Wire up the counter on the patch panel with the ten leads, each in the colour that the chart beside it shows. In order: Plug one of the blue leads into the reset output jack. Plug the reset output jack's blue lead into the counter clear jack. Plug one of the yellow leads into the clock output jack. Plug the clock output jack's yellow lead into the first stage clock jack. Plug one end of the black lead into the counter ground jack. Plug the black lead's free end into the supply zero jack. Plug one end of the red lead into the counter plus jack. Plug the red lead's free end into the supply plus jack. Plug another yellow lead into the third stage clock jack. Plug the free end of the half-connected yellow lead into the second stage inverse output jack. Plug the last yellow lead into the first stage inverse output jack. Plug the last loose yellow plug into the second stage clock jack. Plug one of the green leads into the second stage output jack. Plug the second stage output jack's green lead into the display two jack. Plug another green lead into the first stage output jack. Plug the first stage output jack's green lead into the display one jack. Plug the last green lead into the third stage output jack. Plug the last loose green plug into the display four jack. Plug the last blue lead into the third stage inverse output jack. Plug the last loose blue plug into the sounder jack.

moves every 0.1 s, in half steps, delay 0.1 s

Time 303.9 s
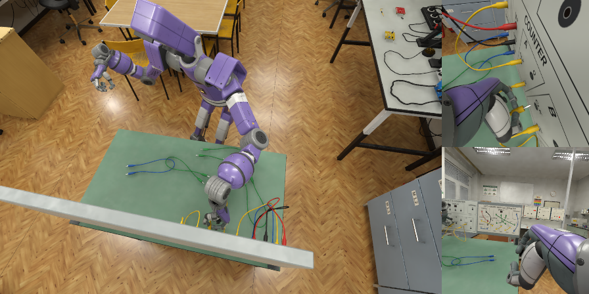C560 R346697453537575446464458417010t518529607i517565608m506544574r490540566e377730517 L479717286435570470425435513000t518465607i522445609m506454562r490457556e528690365

L501512492496504501500
L501508494
hold
hold
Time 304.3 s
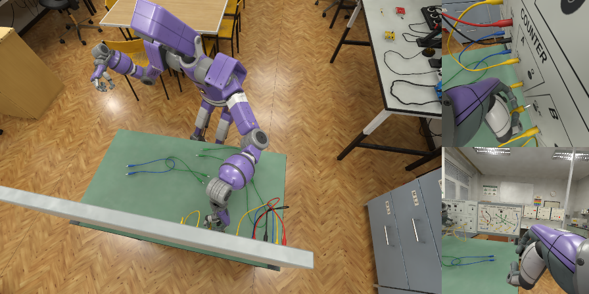C560 R346697453537575446464458417010t518529607i517565608m506544574r490540566e377730517 L479719285434569471425435516000t518465606i522445609m506454562r490457556e528692365

hold
L498500501500502500500
L496500501
L494498502t503488493
L494498502
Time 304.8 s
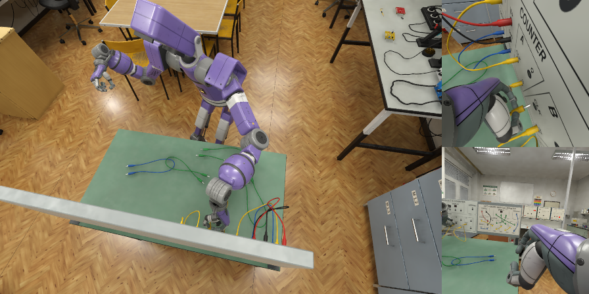C560 R346697453537575446464458417010t518529607i517565608m506544574r490540566e377730517 L479719285434569471426435517000t518465606i522445609m506454562r490457556e528692365

L494498502
L494498502
hold
hold
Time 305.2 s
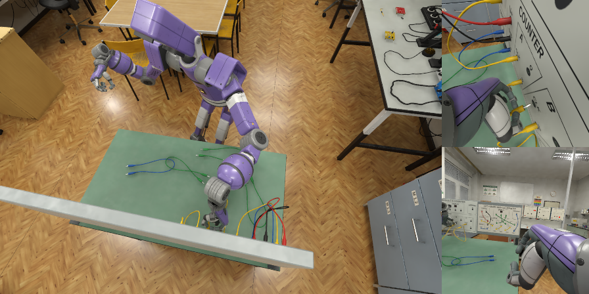C560 R346697453537575446464458417010t518529607i517565608m506544574r490540566e377730517 L478718285434569471426435517001t519465606i522445609m506454562r490457556e528692365

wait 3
L498500497
L498498494
L498498494
L499498496
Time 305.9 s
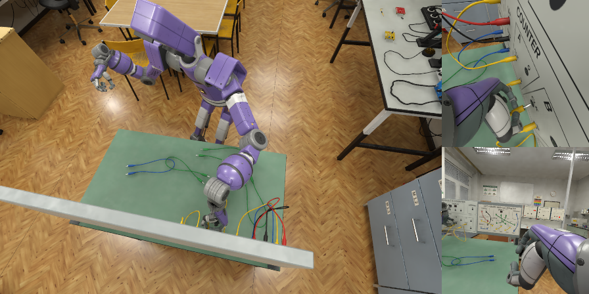C560 R346697453537575446464458417010t518529607i517565608m506544574r490540566e377730517 L477718285433569471426435517001t519465606i522445609m506454562r490457556e527692365

L499498496
L501498494
L501498494
hold
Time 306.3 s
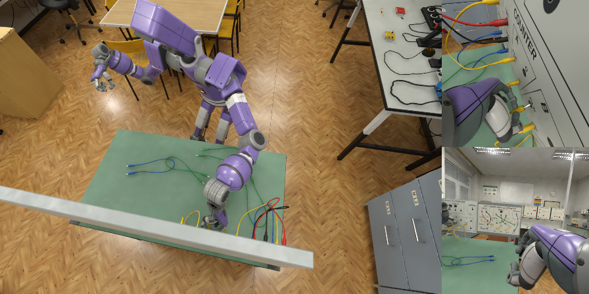C560 R346697453537575446464458417010t518529607i517565608m506544574r490540566e377730517 L477718284434569471426435517001t519465606i522445609m506454562r490457556e526691364

L500496497
L502494499t503488493
L502492499
L503490498498500501500t504485492i500514491
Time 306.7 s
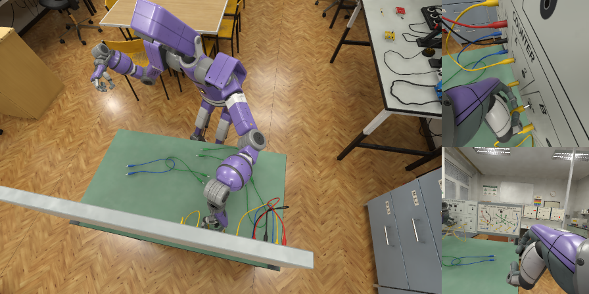C560 R346697453537575446464458417010t518529607i517565608m506544574r490540566e377730517 L478717283434569471426435517001t519465606i522445609m506454562r490457556e525691364

L503490498t504486493i500513492
L503492498498498501500t504484491i501515490
L505494496t504482489
L504494495498498501500t503479487i504517488
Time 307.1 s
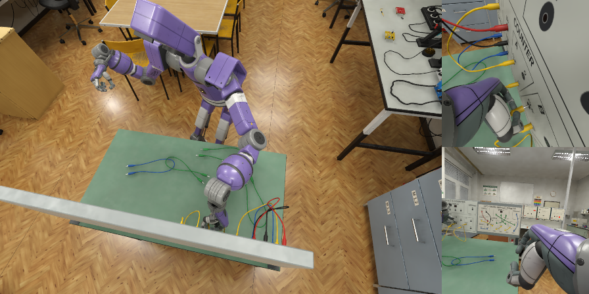C560 R346697454537575446464458417010t518529607i517565608m506544574r490540566e377730517 L478715283433568470426435517001t520465607i519445608m506454562r490457556e526690364

Lt503477485i505519486
Lt503476483i506521484
hold
hold
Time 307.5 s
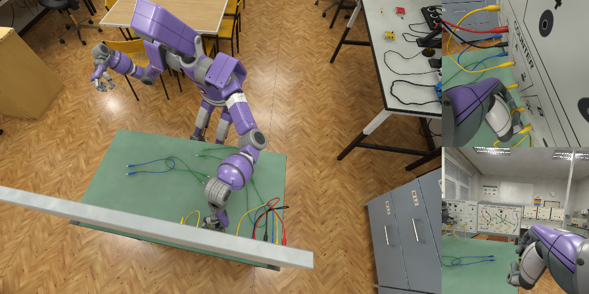C560 R346697453537575446464458417010t518529607i517565608m506544574r490540566e377730517 L478715283433568469426435517000t520465607i518444609m506454562r490457556e526690364

hold
hold
L502500499
hold
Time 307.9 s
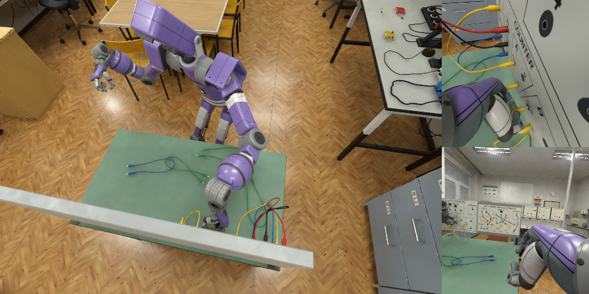C560 R346697453537575446464458417010t518529607i517565608m506544574r490540566e377730517 L478715283433568469426435517000t520464607i518444609m506454562r490457556e526690364

hold
hold
Lt502476483i506522483
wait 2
L500500497497496500500
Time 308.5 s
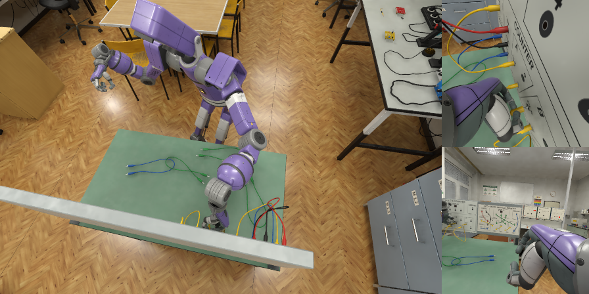C560 R346697453537575446464458417010t518529607i517565608m506544574r490540566e377730517 L478715283433568469426435517000t520464607i518444609m506454562r490457556e526690364

L499500493494494499500
L499500488494492499500
L498500484493492501500
hold
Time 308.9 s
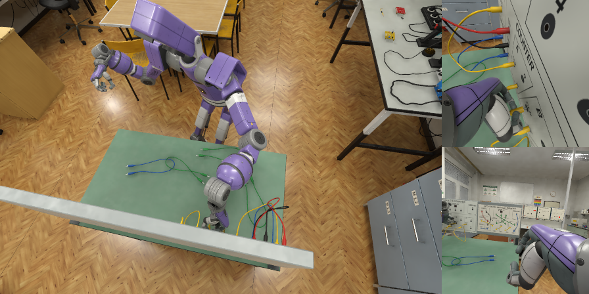C560 R346697454537575446464458417010t518529607i517565608m506544574r490540566e377730517 L478715281435567465425436516000t519464607i518444609m506454562r490457556e526691364

hold
hold
hold
hold
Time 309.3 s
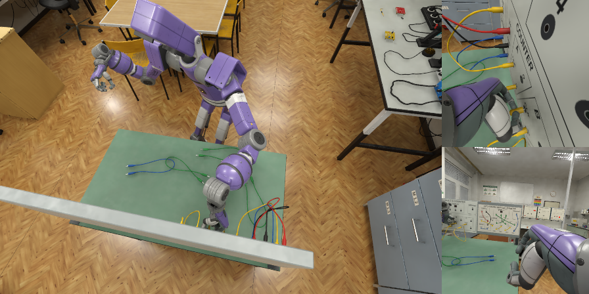C560 R346697454537575446464458417010t518529607i517565608m506544574r490540566e377730517 L478715280435566463425436516000t518464607i518444609m506454562r490457556e526691364

L499500498t502483489i504517488
L501500502500502500500t500495497i501506497
L501500502t500501500i500499500
L500500503t500502500
L501500507t500502500i500497500
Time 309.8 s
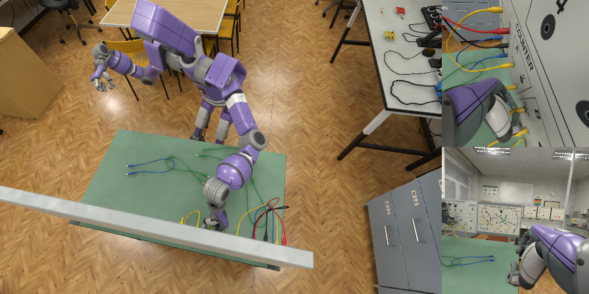C560 R346697453537575446464458417010t518529607i517565608m506544574r490540566e377730517 L478715281435566463425436517001t518465607i518444609m506454562r490457556e526691364

L503500513t500503500i500497500
L504500518t500506500i499493499m500501502r500501502e521496507
L504502518t499503500i499495499m500501506r500502506
L501504514t499500500r500503507
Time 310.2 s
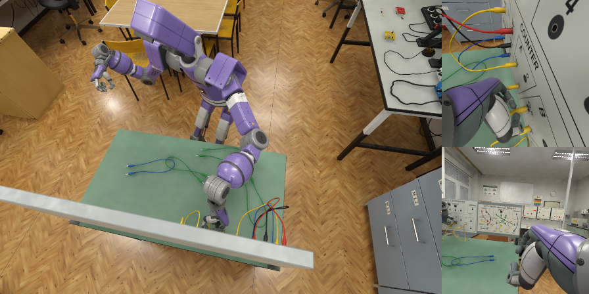C560 R346697453537575446464458417010t518529607i517565608m506544574r490540566e377730517 L479715283435566463425436517007t519469607i518440609m506455563r490457556e528691365

L497504510i500500499m500500506r500502507
Lt500499499m500500506
L500502503m500501505r500500503
Lt500497500i500503500m500501504r500500502
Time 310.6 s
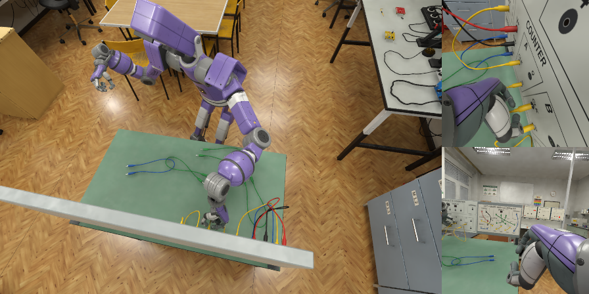C560 R346697453537575446464458417010t518529607i517565608m506544574r490540566e377730517 L478715285435566463425436517008t518469607i518437608m506456570r490460564e530691366

L500500500t500496500i501505500
Lt500496500
Lt500497500i501505500
Li501505500
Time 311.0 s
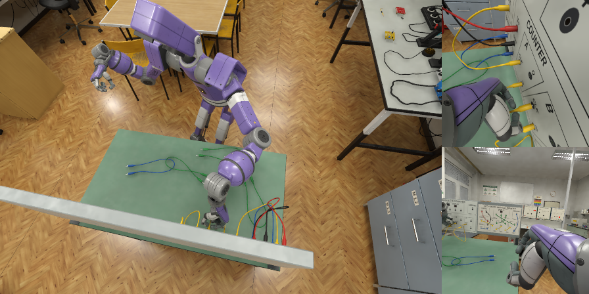C560 R346697453537575446464458417010t518529607i517565608m506544574r490540566e377730517 L478715285435566463425436517002t518466606i518441608m506457574r490460566e531691366

Li500505500
Lt500498500i500505500
Lt500502500i500501500
Lt500495496i501506496m500500499r500500499
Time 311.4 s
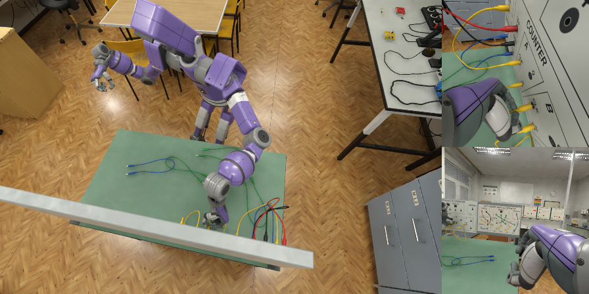C560 R346697453537575446464458417010t518529607i517565608m506544574r490540566e377730517 L479715285435566463425436517000t518464607i519445608m506457574r490460566e531691366

Lt502488493i503512492m500500497r500500497
Lt502483490i503516489
L499500493m500500497r500500497
L497500487m500500497r500500497
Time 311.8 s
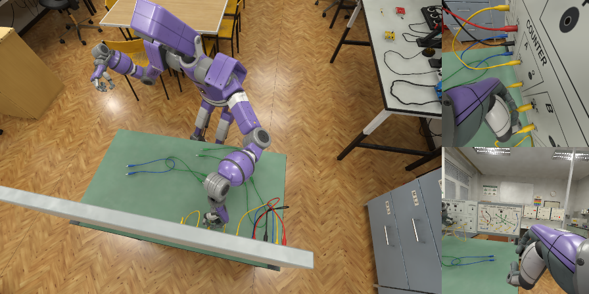C560 R346697453537575446464458417010t518529607i517565608m506544574r490540566e377730517 L478715285435566463425436517000t518463605i519447607m507457572r490460564e531691366

L495498481i503515490m500500497
L493498478m500500497r500500497
L493500475m500500497r500500497
L494498476
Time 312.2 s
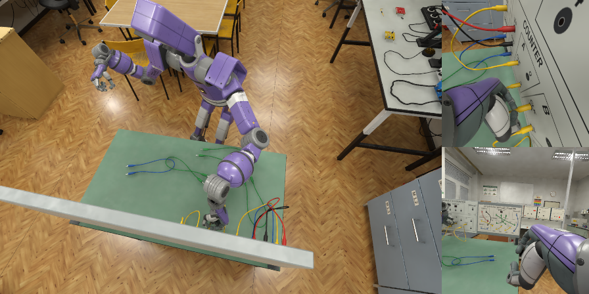C560 R347697454537575445464458417010t518529607i517565608m506544574r490540566e377730517 L478715284435567464425436516000t516462605i519447607m507457568r490460561e528691365

L495498474m500500497r500499497
hold
hold
R504512489502504499500 L499500488500500500500m500499499r500499499
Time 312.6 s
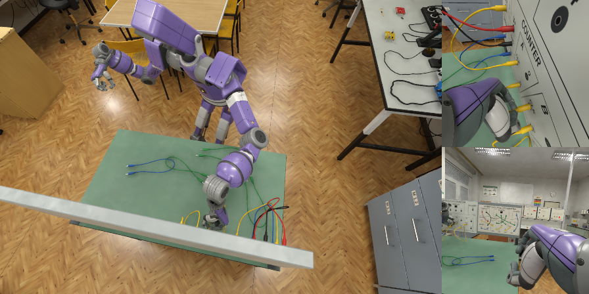C560 R347697455537575445464457417010t518529607i517565608m506544574r490540566e377730517 L478715284435567464425436516000t516462605i519447607m507456565r490459557e527691365

R509524483503508498500 L500500500t503490495i502510494m500500501r500500502
R518542468505518494500 L500500500t502500499i500498498m500500502r500501505
R525558458510528490500 L500500500t501507501i498490500m500500506r500501507
R533576444515542486500e573544489 L499500498t501509502i498488500m500500506r500500507
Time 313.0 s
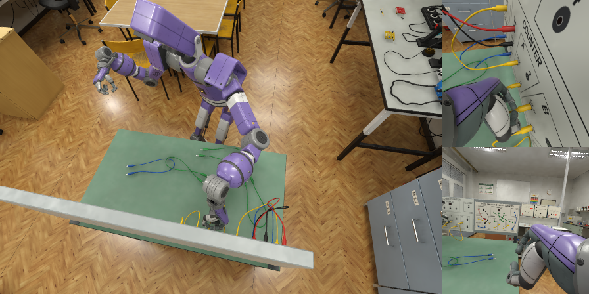C560 R349702451535575444457460419010t518529607i517565608m506544574r490540566e382734516 L478715284435567464425436516000t517462605i519446607m507456565r490459558e528691365

R540588431521552484500e584548480 L500500500502500499500t500509502i498489501r500500505
R543594426521556481500e588544470 L509494511t500504501i499496501m499499503
R540588431518554484500e583536460 L520482525m500500504
R533572444514542489500e569528464 L536470546t500499500i500502500m500500503
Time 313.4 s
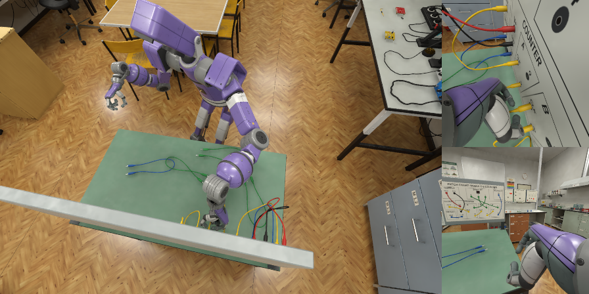C560 R356720437525579444428477435010t518529607i517565608m506544574r490540566e399743513 L479715285436568464425436515012t517472607i517434608m506456571r490459566e529691365

R522546463508524494500e539512485 L548462562501504502500
R511526479e517502499 L551456579500516503500
L546458588501532504500
L529468579501550504500
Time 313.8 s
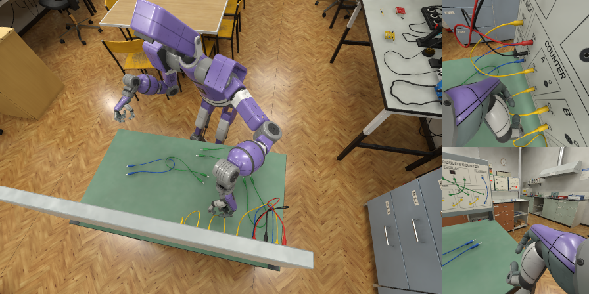C560 R361731428518582445414486450010t518529607i517565608m506544574r490540566e409747509 L488707297434567466426436519010t517471607i518436608m506456574r490459566e545686373

L513480566498564507500
L504486550495570509500e553392558
L500488543491570512500e529424543
L499492534485568514500e519462531
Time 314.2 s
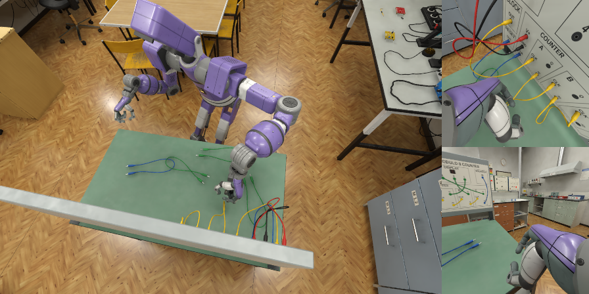C560 R361731428518582445414486450010t518529607i517565608m506544574r490540566e409747509 L491702313423564496443434549010t517471607i518436608m506456574r490459566e560664386

R500500500 L496496531483566514500e514480525
L495492529478564514500e512490519
L493498531477562516500
L492496529471562518500
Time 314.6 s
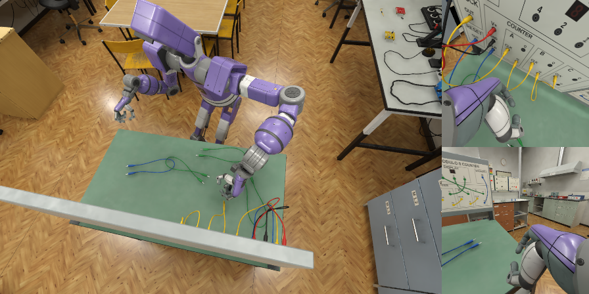C560 R361732428518582445414486450010t518529607i517565608m506544574r490540566e409747509 L489701322423558526480438576010t517471607i518436608m506456574r490459566e563659391

L492500529466560519500
L491496530462556519500
L490496533458552520500
L491496537455548520500
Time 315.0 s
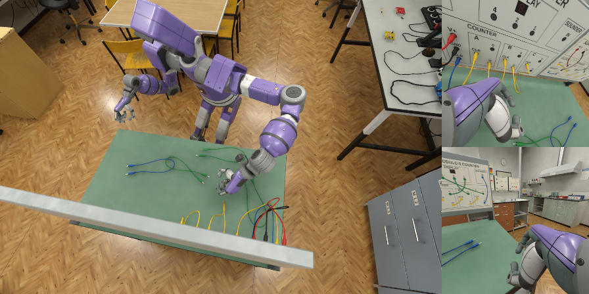C560 R361732428518582445414486450010t518529607i517565608m506544574r490540566e409747509 L488700329431557545523459588010t517471607i518436608m506456574r490459566e565660394

L492494539452544520500
L492494545446540519500
L491494547444536519500
L495492555441530515500e528518549
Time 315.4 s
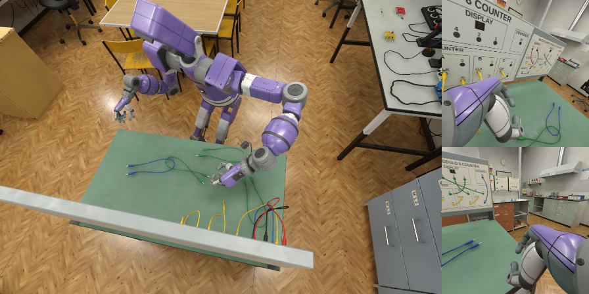C560 R361732428518582445414486450010t518529607i517565608m506544574r490540566e409747509 L486699337438565544555497583010t517471607i518436608m506456574r490459566e568660399

L495490559440526514500e531536557
L494490558449520512500e527544555
L497492551461512508500e520540548
L496496531478506504500e512524531
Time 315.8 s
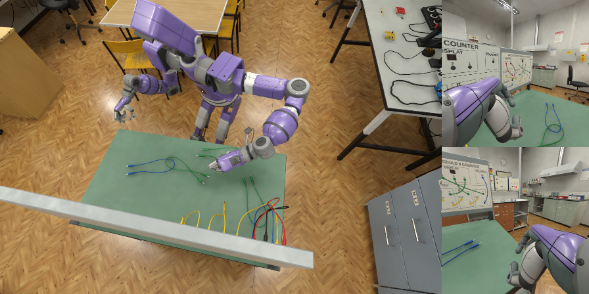C560 R361731428518582445415486450010t518529607i517565608m506544574r490540566e409747509 L484698348438574526568535564010t517471607i518436608m506456574r490459566e574666410

L499498511e503508510
hold
hold
hold
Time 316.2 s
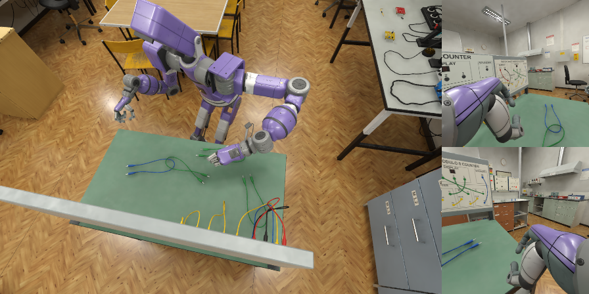C560 R361732428518582445414486450010t518529607i517565608m506544574r490540566e409747509 L484697352437575520569542559010t517471607i518436608m506456574r490459566e575670414

hold
B499502504
B498507517
B496515535
B494521550
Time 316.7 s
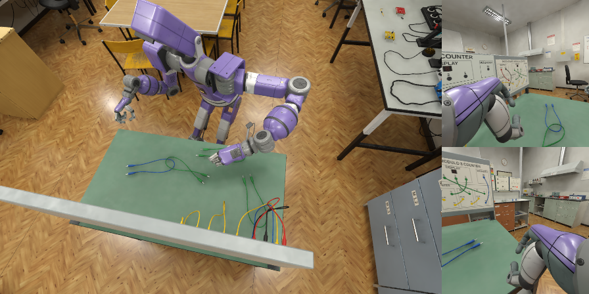C560 R363732426520582446415486449010t518529607i517565608m506544574r490540566e410747507 L487697352437575519568542560010t517471607i518436608m506456574r490459566e578669415

B492526561
B491527565
B491527565
B492524558
